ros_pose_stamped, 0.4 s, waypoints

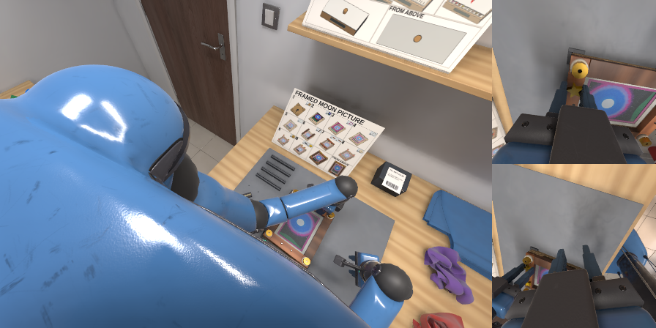R 358 -201 124, 24 3 -97, -81 -54 -22, 34. L 486 -18 61, 0 0 -100, -100 -10 0, 27. Base. Camera 79 46 862, 38 35 -86, 68 -74 0
right_pose: {position: {x: 0.3578, y: -0.2006, z: 0.1236}, orientation: {x: -0.871, y: 0.476, z: -0.101, w: 0.071}}
right_gripper: {position: 0.0337}
left_pose: {position: {x: 0.4865, y: -0.0185, z: 0.0614}, orientation: {x: 0.740, y: -0.673, z: 0.000, w: 0.000}}
left_gripper: {position: 0.0275}
base: {forward: 0.0000, left: 0.0000, turn_left: 0.000}

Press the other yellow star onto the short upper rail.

right_pose: {position: {x: 0.3581, y: -0.2008, z: 0.1235}, orientation: {x: -0.871, y: 0.476, z: -0.101, w: 0.071}}
left_pose: {position: {x: 0.4866, y: -0.0185, z: 0.0611}, orientation: {x: 0.740, y: -0.672, z: 0.000, w: 0.001}}
left_gripper: {position: 0.0375}
base: {forward: 0.0001, left: 0.0000, turn_left: 0.000}
